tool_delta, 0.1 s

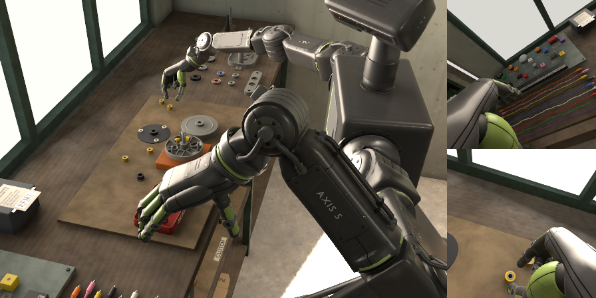R -167 915 1547, -13 92 -36, -93 1 36, 13, tips 15 27 124, 15 67 126, 6 43 74, -10 41 66, -21 39 60. L -38 518 520, 0 100 0, 99 0 -12, 96, tips 15 12 123, 21 -106 124, 4 -106 125, -13 -107 122, -28 -104 102. Base. Camera 976, 1 59 81, 100 -1 0

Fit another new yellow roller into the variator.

R495502502498504506501t500500500i500500500m500500500r500500500l500500500 L500500500500500500500 B500500500
